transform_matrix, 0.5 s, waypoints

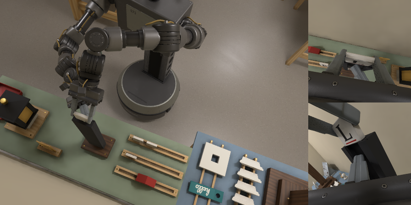R 705 108 358, 59 81 3, 78 -55 -31, 0. L 719 113 433, 67 14 -73, 21 -98 0, 57. Base. Camera 857 448 1227, -38 -16 -91, -54 84 7
right matrix: 0.235 0.776 0.586 0.705 -0.208 -0.548 0.810 0.108 0.949 -0.312 0.033 0.358; gripper: 0.000
left matrix: 0.709 0.208 0.674 0.719 0.154 -0.978 0.141 0.113 0.688 0.004 -0.726 0.433; gripper: 0.057
base: 0.000 0.000 0.000

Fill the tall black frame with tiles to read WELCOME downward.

right matrix: 0.235 0.776 0.586 0.705 -0.208 -0.548 0.810 0.108 0.949 -0.312 0.033 0.357
left matrix: 0.714 0.210 0.667 0.720 0.154 -0.978 0.143 0.113 0.682 0.001 -0.731 0.421; gripper: 0.047
base: 0.000 0.000 0.001
